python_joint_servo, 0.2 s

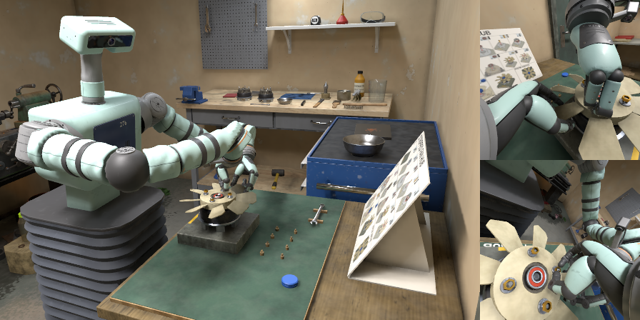R joints 89 33 -69 84 144 -87 -39, 433 38 137, 1 1 -100, -62 79 0, 5, tips 15 27 90, 15 52 92, 5 38 53. L joints 38 42 -23 115 92 -78 63, 463 76 120, -26 -59 -76, -92 40 0, 20, tips 13 -16 105, 12 -61 106, 5 -36 62. Torso joints 245. Base. Camera 885 -912 583, -37 87 -32, 93 37 -4
right.servo_j([1.545, 0.579, -1.209, 1.473, 2.516, -1.515, -0.678])
right.gripper.move(0.005)
right.move_thumb(0.015, 0.027, 0.090)
right.move_index(0.015, 0.052, 0.092)
right.move_middle(0.005, 0.038, 0.053)
left.servo_j([0.669, 0.731, -0.397, 2.002, 1.605, -1.363, 1.094])
left.gripper.move(0.020)
left.move_thumb(0.013, -0.016, 0.105)
left.move_index(0.012, -0.061, 0.106)
left.move_middle(0.005, -0.036, 0.062)
torso.move(0.245)
base.move(0.000, 0.000, 0.000)

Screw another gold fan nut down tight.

right.servo_j([1.548, 0.578, -1.212, 1.471, 2.516, -1.516, -0.672])
right.move_index(0.015, 0.053, 0.092)
right.move_middle(0.005, 0.037, 0.058)
left.servo_j([0.669, 0.731, -0.396, 2.000, 1.607, -1.363, 1.092])
left.gripper.move(0.017)
left.move_thumb(0.013, -0.017, 0.105)
left.move_index(0.013, -0.058, 0.105)
left.move_middle(0.005, -0.037, 0.061)
base.move(0.000, 0.000, 0.001)
